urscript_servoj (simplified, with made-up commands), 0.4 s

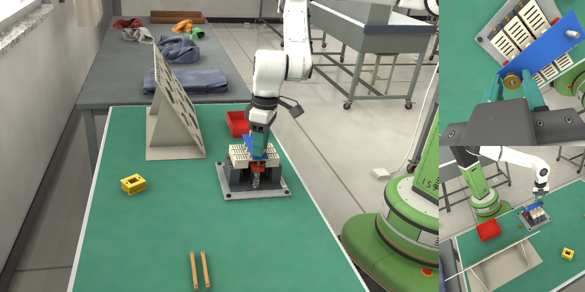R joints 46 94 -120 103 87 -60 109, 853 -61 140, 0 0 -100, -79 -61 0, 35. Torso joints 519. Base. Camera 1409 638 639, -46 -74 -49, -86 50 4
servoj([0.7972, 1.6491, -2.0915, 1.8010, 1.5268, -1.0481, 1.9098])
rq_move(161)
set_torso([0.519])
set_base([0.000, 0.000, 0.0000])

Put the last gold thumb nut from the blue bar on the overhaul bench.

servoj([0.7973, 1.6495, -2.0913, 1.8010, 1.5270, -1.0482, 1.9082])
rq_move(255)
